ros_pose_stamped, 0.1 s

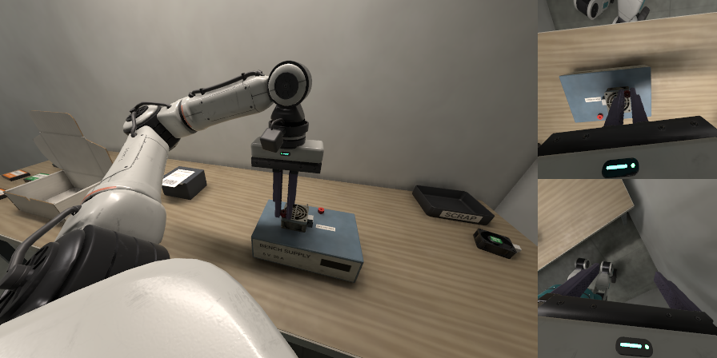R 397 -314 305, 0 0 -100, 0 -100 0, 128. L 336 314 128, 0 0 -100, -66 75 0, 14. Base. Head 54 30. Camera 123 74 401, 50 70 -50, 81 -58 0
right_pose: {position: {x: 0.3967, y: -0.3141, z: 0.3050}, orientation: {x: 1.000, y: 0.000, z: 0.000, w: 0.000}}
right_gripper: {position: 0.1280}
left_pose: {position: {x: 0.3360, y: 0.3135, z: 0.1284}, orientation: {x: -0.354, y: 0.935, z: 0.001, w: 0.001}}
left_gripper: {position: 0.0143}
base: {forward: 0.0000, left: 0.0000, turn_left: 0.000}
head: {pan: 0.951, tilt: 0.528}

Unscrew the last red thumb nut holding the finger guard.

right_pose: {position: {x: 0.3966, y: -0.3144, z: 0.3051}, orientation: {x: 1.000, y: 0.000, z: 0.000, w: 0.000}}
left_pose: {position: {x: 0.3362, y: 0.3121, z: 0.1284}, orientation: {x: -0.563, y: 0.827, z: 0.001, w: 0.001}}
left_gripper: {position: 0.0000}
base: {forward: -0.0001, left: 0.0000, turn_left: 0.000}
